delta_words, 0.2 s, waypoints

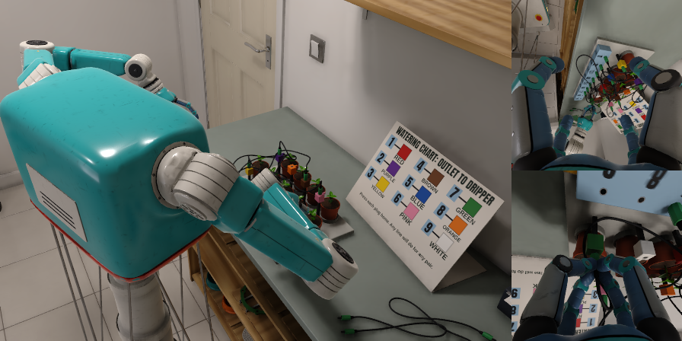R 114 898 1007, 43 82 38, -2 -41 91, 4, tips 0 -8 120, 7 0 120, 0 9 121, -11 0 120. L -238 765 1290, 52 84 -16, 1 18 98, 99, tips 0 56 123, 56 0 123, 0 -56 123, -56 0 124. Base. Camera 1003, 0 59 81, 100 0 0

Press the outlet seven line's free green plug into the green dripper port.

R right 2 down 15 near 2 tipnear 1 tipleft 1 close 4t500500501i498500499m500495499r506500499 L right 2 away 1 tipaway 0 open 1t500500500i500500500m500500500r500500500 B500500500
